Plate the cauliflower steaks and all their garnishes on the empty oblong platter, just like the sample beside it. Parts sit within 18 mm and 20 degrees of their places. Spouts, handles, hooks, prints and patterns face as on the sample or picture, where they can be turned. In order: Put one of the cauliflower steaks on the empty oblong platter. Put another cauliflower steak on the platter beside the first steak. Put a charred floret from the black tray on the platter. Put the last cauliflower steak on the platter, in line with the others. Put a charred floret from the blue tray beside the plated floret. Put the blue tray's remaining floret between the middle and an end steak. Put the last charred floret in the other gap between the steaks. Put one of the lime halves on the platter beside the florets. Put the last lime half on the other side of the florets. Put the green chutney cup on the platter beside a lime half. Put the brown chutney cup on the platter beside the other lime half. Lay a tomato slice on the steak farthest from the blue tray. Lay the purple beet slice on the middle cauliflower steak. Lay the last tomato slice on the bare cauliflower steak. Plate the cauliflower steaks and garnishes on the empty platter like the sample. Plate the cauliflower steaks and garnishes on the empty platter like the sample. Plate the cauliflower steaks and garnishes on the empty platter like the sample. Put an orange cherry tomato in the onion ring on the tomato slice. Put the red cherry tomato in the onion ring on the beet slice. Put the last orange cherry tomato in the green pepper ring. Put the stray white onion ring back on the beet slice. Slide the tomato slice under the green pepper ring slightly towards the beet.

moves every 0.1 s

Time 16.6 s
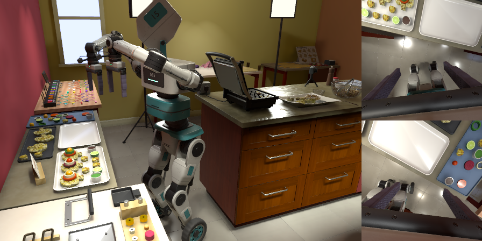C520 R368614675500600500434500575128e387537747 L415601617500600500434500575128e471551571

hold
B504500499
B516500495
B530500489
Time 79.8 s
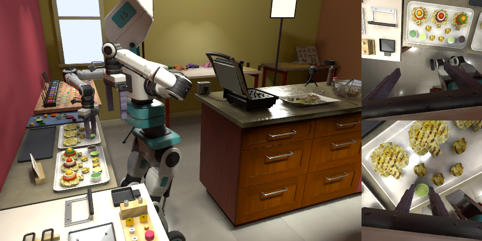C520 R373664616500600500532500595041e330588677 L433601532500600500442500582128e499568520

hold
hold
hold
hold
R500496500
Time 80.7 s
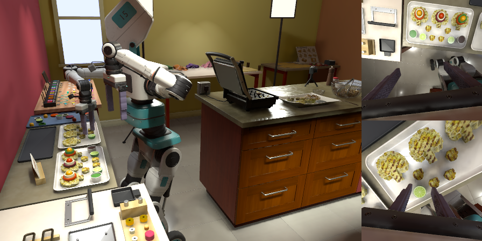C520 R370657619499600500531500595057e330584682 L433601531500600500442500582128e499568520

R463487524501499501500
R458493527501498501500
R457497528
R456499528501499501500
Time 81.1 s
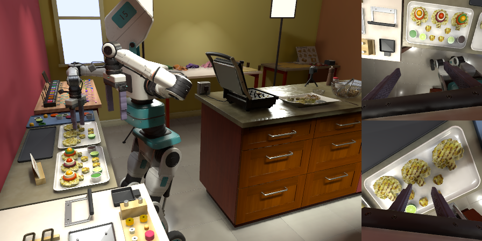C520 R349653631498600500529500596057e330583701 L433601532500600500442500582128e499569520

R456500528501499502500e508496534
R457500527501498502500
R457500527
R456500528501499501500
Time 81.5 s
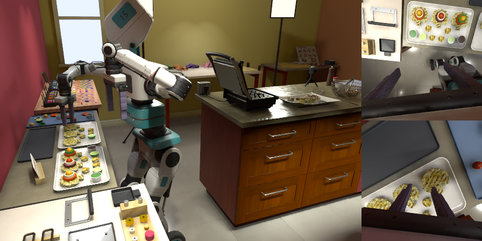C520 R330653643497600501527500596057e334583716 L433601532500600500442500582128e499569520

R457500528501499502500
R457500528500498502500
R456500528500498502500
R456500528e506499512
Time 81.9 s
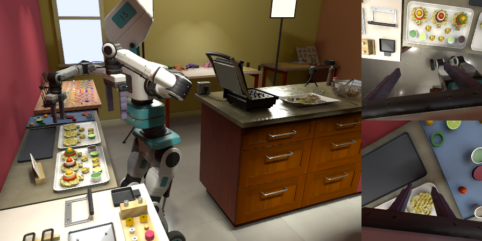C520 R310653655495600501525500597057e337584725 L433601532500600500442500582128e499569520

R457500527501499502500e504496507
R457501527501499502500
R457501527501498502500
R457500528
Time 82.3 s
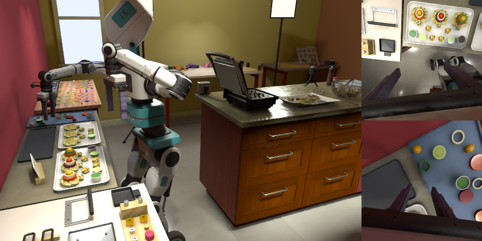C520 R291653667493600502523500597057e339583728 L433601532500600500442500582128e499568520

R457500528500499502500
R458501527500499502500
R460503525501498502500
R466505520501498502500
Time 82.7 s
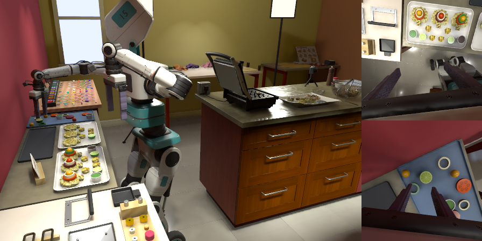C520 R273654679492600502521500598057e337584725 L433601532500600500442500582128e499568520

R475507515501499502500
R485507508501499502500
R494503503
R499500500500500501500
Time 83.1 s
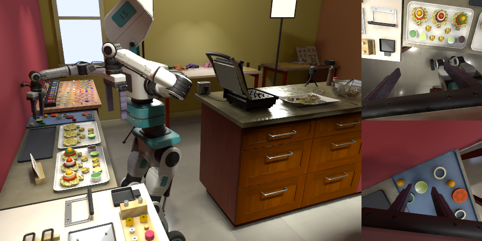C520 R267656682490599502519500598057e336585722 L433601532500600500442500582128e499568520

hold
R500500500
R500506500
R500516500
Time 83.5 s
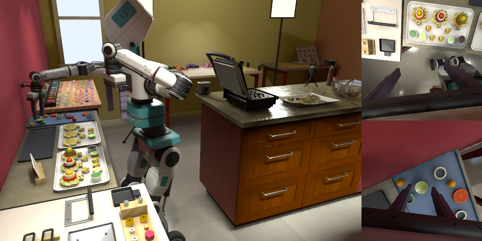C520 R267658682490599502520500598057e336585723 L433601532500600500442500582128e499568520

R500519500
R500515499
R500508499500500500483
hold
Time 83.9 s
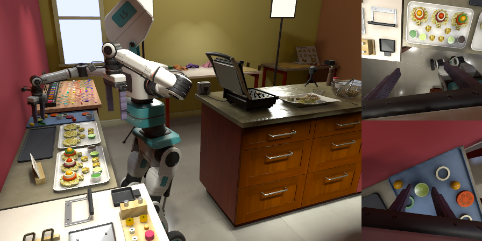C520 R267664682490599502520500598057e336588722 L433601532500600500442500582128e499568520

R500500500
hold
hold
hold
R500497500
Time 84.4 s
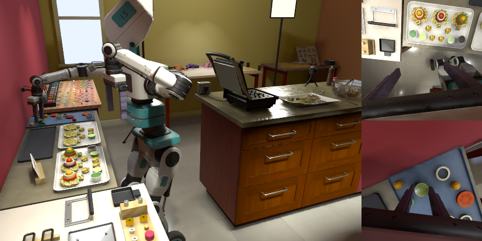C520 R267664682490599502520500598041e336588722 L433601532500600500442500582128e499568520

R500491500
R505483499500502500500
R513477496500506500500
R525477493500513500500
